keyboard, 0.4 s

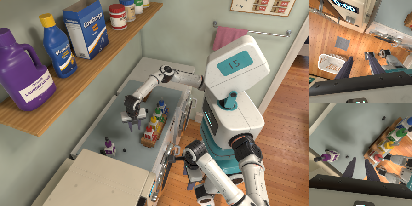R -128 920 707, -3 99 16, 97 -1 24, 36. L 141 882 376, 0 100 0, -14 0 99, 60. Base. Camera 1121, -1 71 71, 100 1 0

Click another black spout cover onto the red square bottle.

R> a51 f73 s25 i5 q28 j3
